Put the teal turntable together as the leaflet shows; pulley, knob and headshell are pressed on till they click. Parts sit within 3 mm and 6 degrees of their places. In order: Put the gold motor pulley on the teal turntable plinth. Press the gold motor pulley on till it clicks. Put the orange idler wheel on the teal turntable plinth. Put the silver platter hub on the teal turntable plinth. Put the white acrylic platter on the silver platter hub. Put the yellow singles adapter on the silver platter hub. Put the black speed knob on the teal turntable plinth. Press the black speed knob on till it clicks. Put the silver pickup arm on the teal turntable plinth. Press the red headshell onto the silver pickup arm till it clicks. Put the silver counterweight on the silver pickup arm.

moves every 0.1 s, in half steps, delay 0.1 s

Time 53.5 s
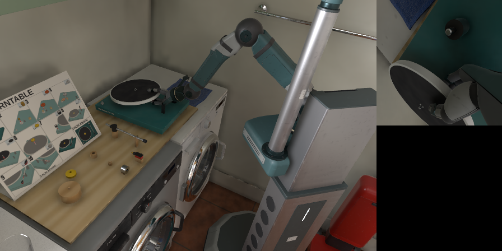C537 R474671546406488533493598516018t515538623i522571624m506570624e566575502

Rt500490501i499509501
R500498500500500498500i499504500m498502500
R498500500496500493500i499501500
R498502500493500485500i499499500
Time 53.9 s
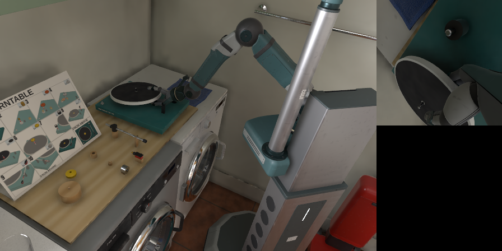C537 R474671546406489533494599516042t515524624i521583625m504578626e566574501

R498504500489500480500i500498500
R498506500488500476500i500497500m500498499
R498506500488500474500i500496500
R498506498488500474500
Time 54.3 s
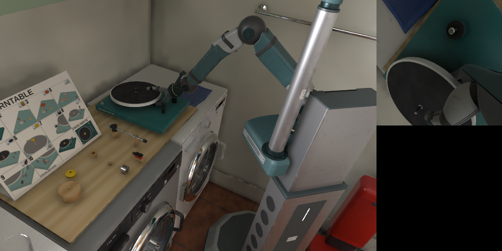C537 R473672547406505534508599509041t515524624i521581626m504578626e568572501

R500506498488500476500
R504506499490500476500i501498500
R517506494490500476500
R533508490488500476500
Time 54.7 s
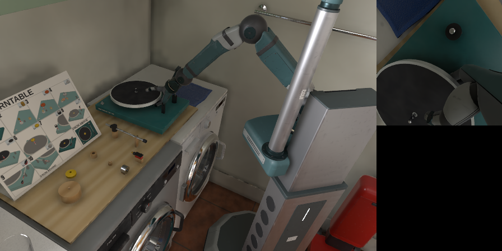C537 R474675546408524532526597501038t515524624i521579626m504575625e569571500

R546508485489502478500m500502501
R551506482492500481500i500499500
R553504482495500487500i500496500
R553500482496500493500i500494500m500502500
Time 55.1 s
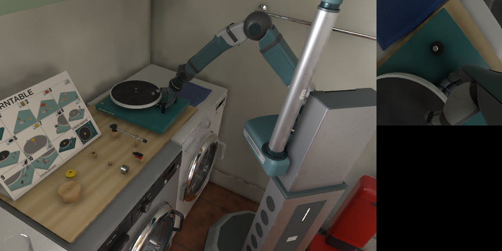C537 R483676543413539530539592495038t515524624i521578626m504575625e572567499

R547486483497502495500i500492500m500503500
R538470487
R525460492500500498500m500499500
R517462494m500495500
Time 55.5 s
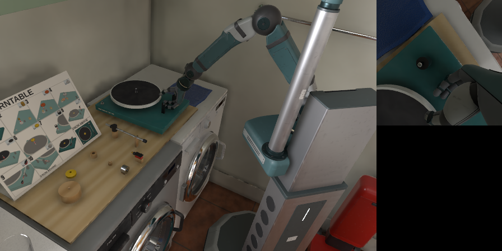C537 R492673540415542531542590493035t515524624i521569626m504578625e577561497

R507476496m500492500
R502490500
hold
hold
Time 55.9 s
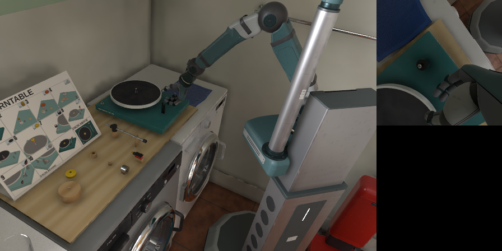C537 R494669539415543530543590493030t515524624i521569626m504570625e581558495

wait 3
R498502500
hold
R500500500
hold
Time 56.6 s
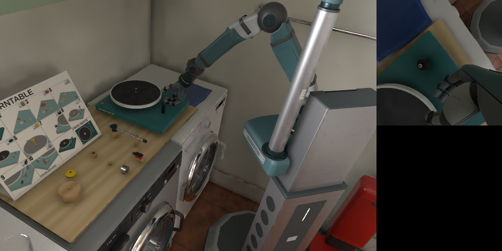C537 R493669539415543530543590493030t515524624i521569626m504569625e581558495

hold
Rt500499500i500502500m500499500
Rt500491502i499511502m500492496
Rt500479502i497524502m501478478
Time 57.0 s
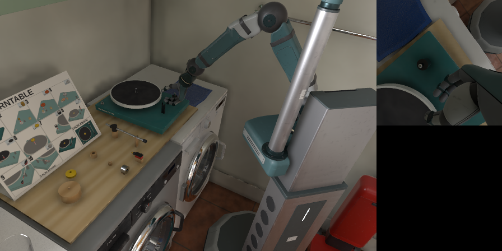C537 R493669539415543530543590493031t515524624i521570626m504569625e581558495

Rt500470499i495530498m502478463
Rt500473497i495524496m502487461
Rm501496473
Rm500499488
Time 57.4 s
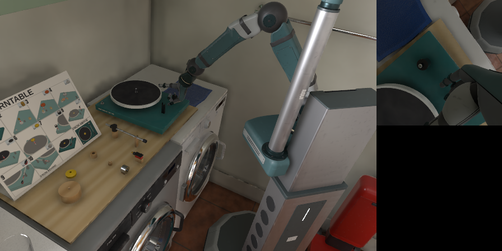C537 R493669539415543530543590493067t515492624i516603625m506545583e581558495

Rm500499495
hold
R501492504502496500500t500514501i499484501
R505478513508488498500t500516501i499483499
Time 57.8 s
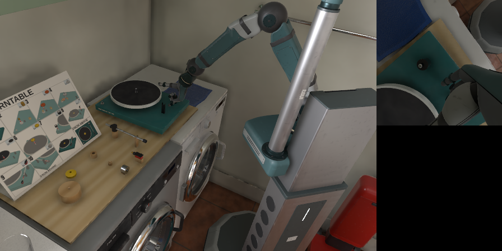C537 R493669539415543530543590493071t515489623i515605624m506544575e581558495

R511464530515478494500t500513498i500486495
R517460549522468491500t500509493i501487483
R521466563528460489500t501511485i501490485
R522474569532456489500t501510485i500497492
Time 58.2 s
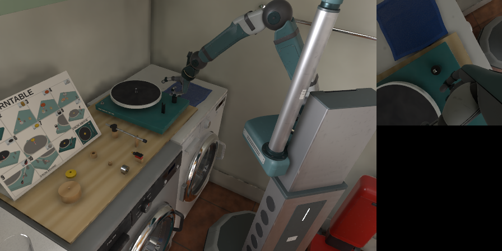C537 R496662546412544520547588512039t515508620i515580613m506544575e585556496

R521480567534454486500t500504491i500499497
R521484565533452484500t499501498i500499499m500500499
R521488563533452482500t499507500i501492497m500500497
R518490561534450480500t500502500i500498500m500500499
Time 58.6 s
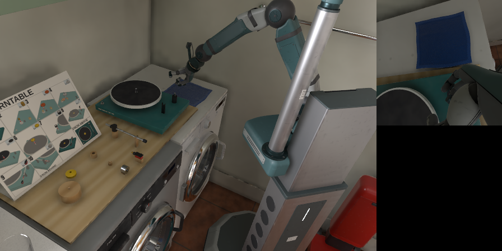C537 R500658558414550502545576547031t516515609i516577608m506544574e588556501

R518490560534450480500t501500498i500502500m500500501
R517492558534450480500
R517494556534450478500t500498499
R517496556534450478500
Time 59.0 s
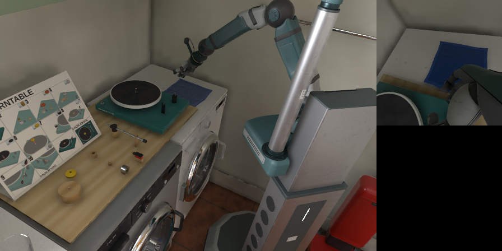C537 R503657569424564486532555577029t516517607i516577607m506544574e590557505

R515496556533450476500
R515496556533450476500
R515498556533448474500
R517500556533448474500
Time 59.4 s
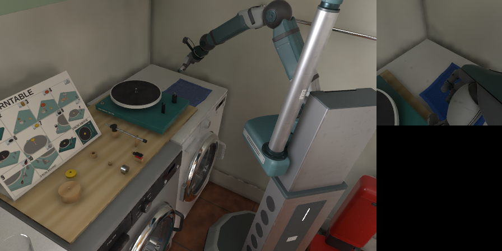C537 R507657580443580479508531595030t516516607i516578607m506544574e590559511

R517504558533448472500
R516506560533450472500
R516512562531450472500
R518520561531454472500
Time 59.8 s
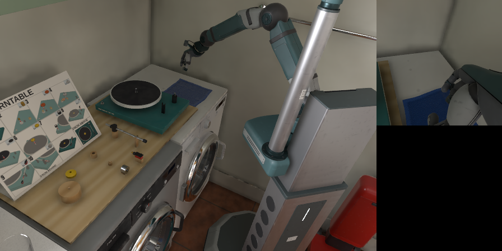C537 R511658592468593482477510597030t516516607i516578607m506544574e589563516

R516526554525460476500
R513530538521470483500
R507526523512480489500
R504516509
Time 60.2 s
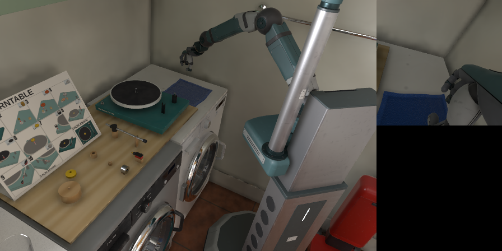C537 R515664602486599492454500589030t516516607i516578607m506544574e588569522

R503504503502498500500
hold
hold
B500500501
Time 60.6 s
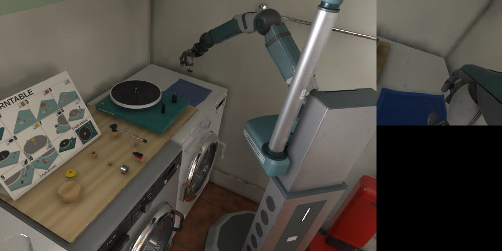C537 R515665603488599494452500588030t516516607i516578607m506544574e587570523

B501500506
B502500514
B504500524
R498500498 B505500532
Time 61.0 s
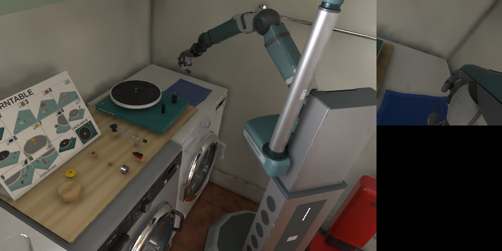C537 R511665601488599493450500586030t516516607i516578607m506544574e586570523

R498500498 B506500540
B506500547
R500500498 B508500554
B509501560
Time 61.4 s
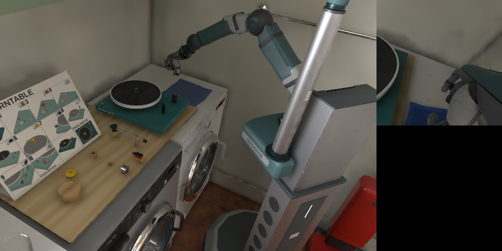C537 R494665588489599492440500580030t516516607i516578607m506544574e579570520

B510501567
B510501572
R500498498 B511501576
B512501580
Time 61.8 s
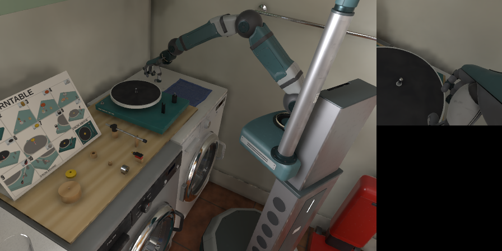C537 R471665562490599490426500567030t516516607i516578607m506544574e567570513

B513501583
B513501586
R500500498 B513501587
B513501588
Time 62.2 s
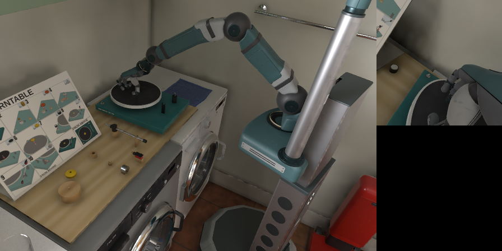C537 R449665526493599488412500547030t516516607i516578607m506544574e554570500

B513501588
B513501587
B513501586
B512501583
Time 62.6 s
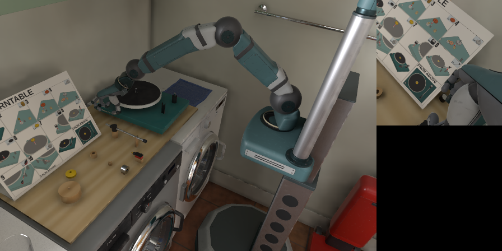C537 R436665483496599486403500524030t516516607i516578607m506544574e544570485

B512501580
B511501576
B511501571
R500500502 B509501566
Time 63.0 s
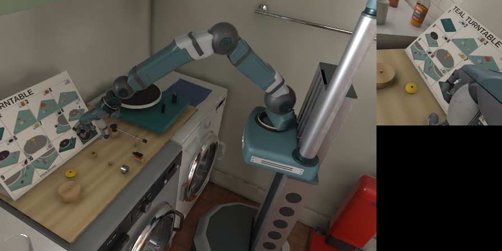C537 R433665442500599486400500501030t516516607i516578607m506544574e539570468

B509501560
B508501553
B507501545
R498500502 B505501538
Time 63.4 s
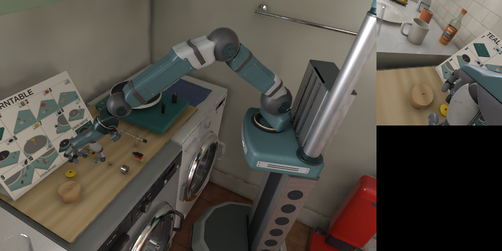C537 R438665413502599486401500485030t516516607i516578607m506544574e537570455

B504501531
B503501523
B502501514
R498500502
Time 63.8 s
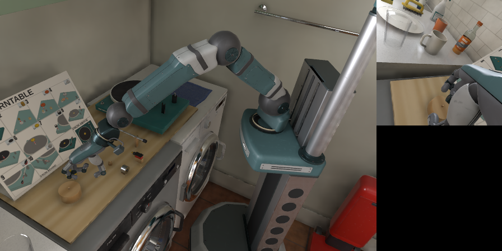C537 R441665399503599486403500477030t516516607i516578607m506544574e537570449

hold
hold
hold
R492484510500502500500 B500500500
R483472524500504500500
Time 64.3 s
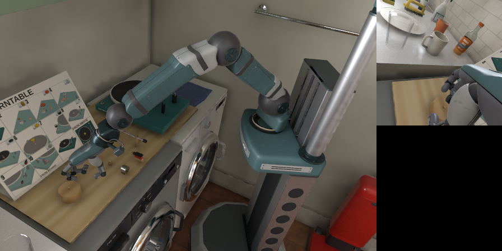C537 R442665399503599486403500476030t516516607i516578607m506544574e537570448

R463474554500510500500
R448494576500514500500
R433518593500518500500
R429536600500520500500
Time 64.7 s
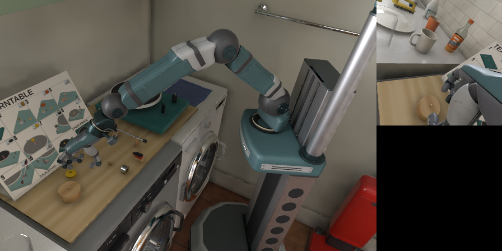C537 R435661408502599486402500483030t516516607i516578607m506544574e535571452

R430556598500518500500
R437570590500516500500
R448582576500514500500
R460586558500510500500
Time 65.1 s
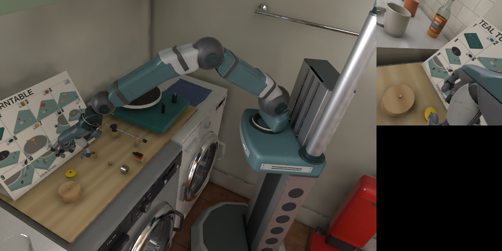C537 R421672427501599486400500495030t516516607i516578607m506544574e526581458

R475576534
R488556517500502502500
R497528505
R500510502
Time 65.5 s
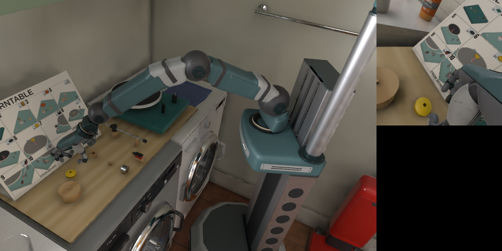C537 R415687435501599486400501500030t516516607i516578607m506544574e520592460

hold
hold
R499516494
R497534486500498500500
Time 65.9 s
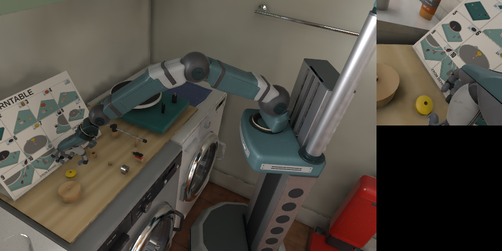C537 R415688435500599486400500500030t516516607i516578607m506544574e519593460

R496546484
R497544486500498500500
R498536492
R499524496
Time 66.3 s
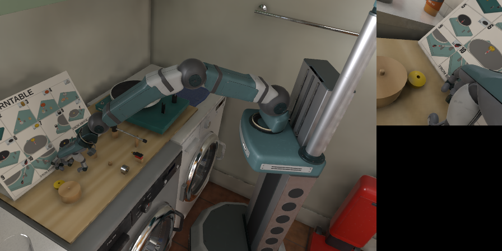C537 R414696433501599486400501499030t516516607i516578607m506544574e517599459

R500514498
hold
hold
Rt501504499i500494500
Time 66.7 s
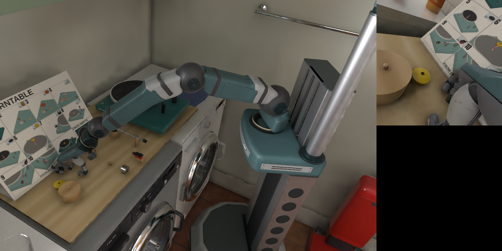C537 R414699432501599486400500499030t515516607i516578607m506544574e516601458

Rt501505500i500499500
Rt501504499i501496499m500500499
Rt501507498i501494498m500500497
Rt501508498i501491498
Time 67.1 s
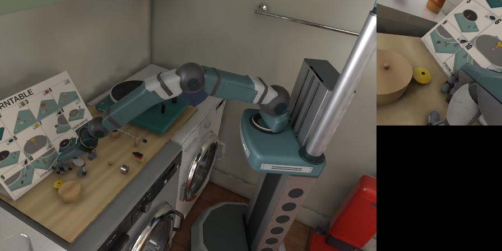C537 R414699432501599486400500499024t516520606i517574607m506544574e516601458

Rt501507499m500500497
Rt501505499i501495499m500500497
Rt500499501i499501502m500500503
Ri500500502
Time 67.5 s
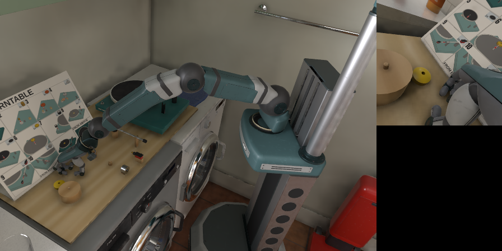C537 R414699432501599486400500499012t517528604i518565605m506544570e516602458

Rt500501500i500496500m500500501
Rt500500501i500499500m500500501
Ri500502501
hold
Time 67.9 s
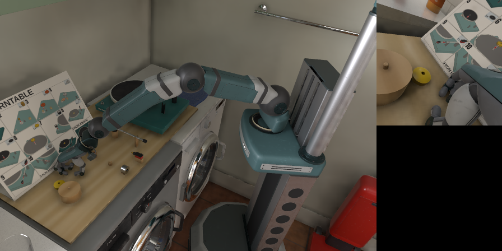C537 R414699432500599486400500499012t517527606i518565607m506543573e516601458

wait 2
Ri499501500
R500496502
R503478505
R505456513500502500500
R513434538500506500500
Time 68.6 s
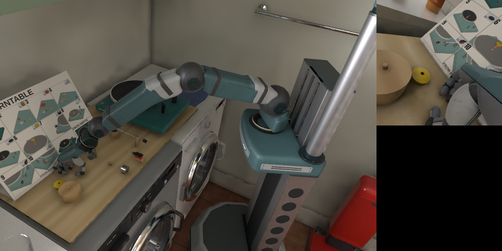C537 R414698432501599486400500499014t517527606i517568608m506543574e517600459

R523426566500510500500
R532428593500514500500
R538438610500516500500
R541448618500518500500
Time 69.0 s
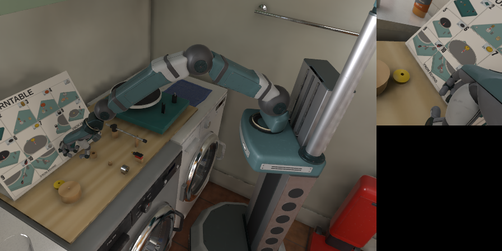C537 R419684444499599486400500505014t517527606i517568608m506543574e522586464

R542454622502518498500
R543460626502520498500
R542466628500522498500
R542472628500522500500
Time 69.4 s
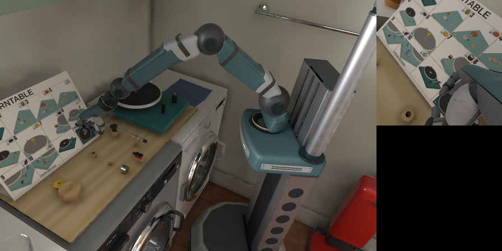C537 R427674468497599486402500518014t517527606i517568608m506543574e530572474

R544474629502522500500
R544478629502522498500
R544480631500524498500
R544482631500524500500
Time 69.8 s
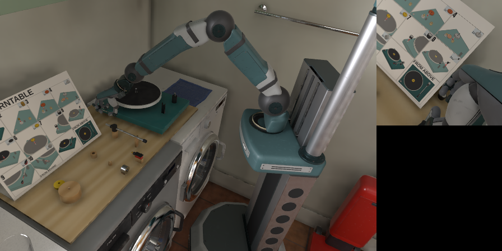C537 R436669494495599487406500533014t517527606i517568608m506543574e537565484

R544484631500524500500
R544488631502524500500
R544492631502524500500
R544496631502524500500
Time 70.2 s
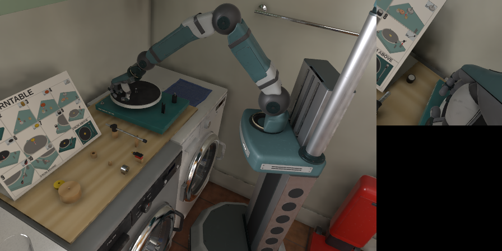C537 R445665520493599487413500549014t517527606i517568608m506543574e543562493

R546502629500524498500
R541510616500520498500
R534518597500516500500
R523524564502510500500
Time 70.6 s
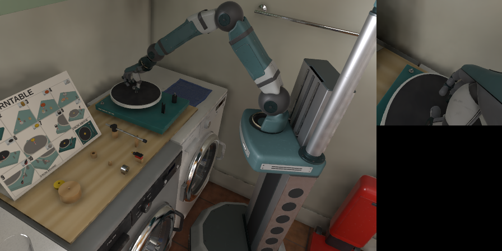C537 R453666545492599489422501563014t517527606i517568608m506543574e546563502

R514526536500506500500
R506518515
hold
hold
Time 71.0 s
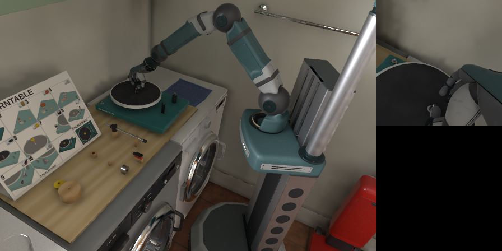C537 R456670553491599489426501567014t517527606i517568608m506543574e545565506

hold
R494486481500496500500t499494500i499506500
R486474458502490500500t498489501i499510500
R474472424502484500500
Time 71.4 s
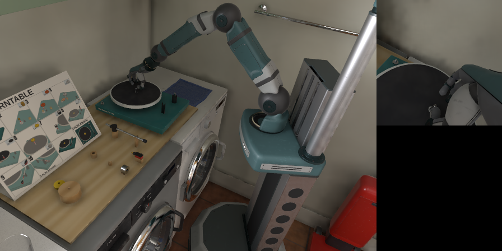C537 R456669551491599489425500566019t517523606i517571608m506543574e545565505

R464480397502478500500t500495501
R455490377502474498500t501498500
R454494369502472500500
R453498367504470499500
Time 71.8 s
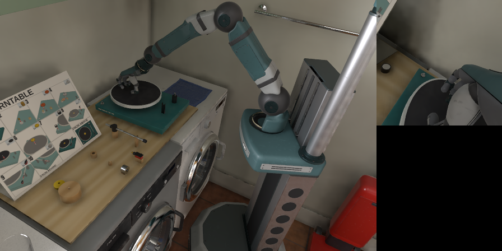C537 R448665531494599490415500553030t516516607i516578608m506543574e545562498

R453502365504468499500
R453506365503470497500
R453508365503470497500
R453508365504470499500
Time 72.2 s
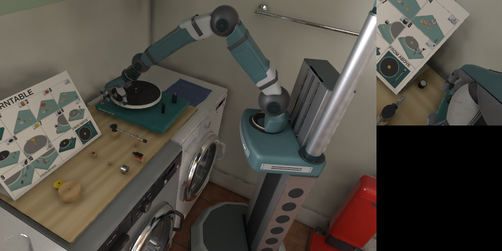C537 R439666504497600492406500533030t516516607i516578608m506543574e540563488

R455510365504470499500
R455514365504472499500
R455516365502472502500
R455518365504472501500
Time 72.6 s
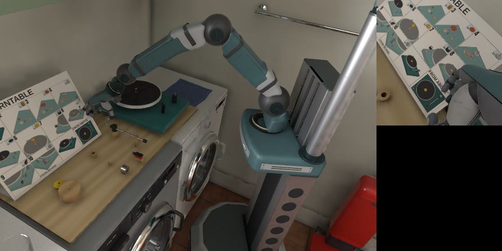C537 R430668478500600494401500512030t516516607i516578608m506543574e534568479

R455520367504472501500
R455524367504474501500
R456526369502476502500
R458530370502476502500
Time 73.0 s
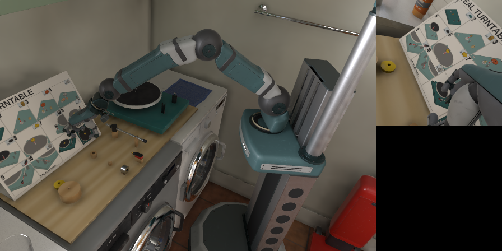C537 R420673451500600497400500493030t516516607i516578608m506543574e527577468

R458536372502478502500
R461544382502480502500
R466550395502484502500
R477550427500488502500
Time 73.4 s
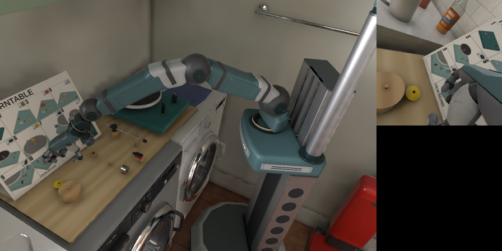C537 R412681427501600500403501478030t516516607i516578608m506543574e520593457

R486544458500494502500
R494526483
hold
hold
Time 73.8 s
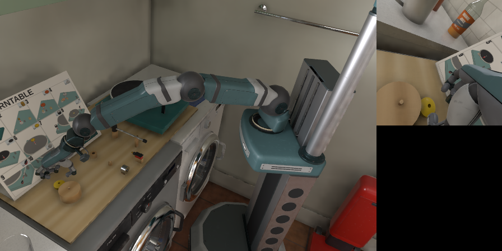C537 R409688419500600500404500473030t516516607i516578608m506543574e517606452

hold
R498518500
R496536501
R497548503
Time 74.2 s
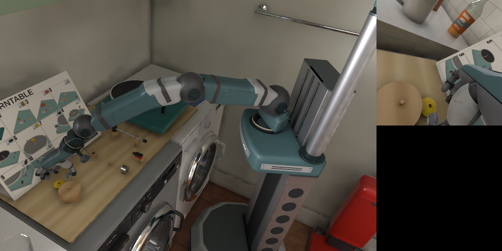C537 R409690419500600500404500473030t516516607i516578608m506543574e516607452

R497542503
R498536502
R498524500
R500514500
